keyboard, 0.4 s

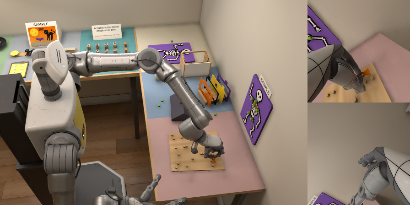R 56 938 438, 73 -3 68, 68 0 -73, 104, tips 9 -10 133, 25 112 135, 7 113 135, -11 113 131. L 274 1182 708, 8 99 -7, -99 7 -10, 0, tips 18 -41 123, 19 -62 124, 7 -47 74, -11 -44 66. Base. Camera 1233, 0 75 66, 100 0 0

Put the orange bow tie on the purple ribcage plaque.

L> a6 r83 w24 index 1 1 -1
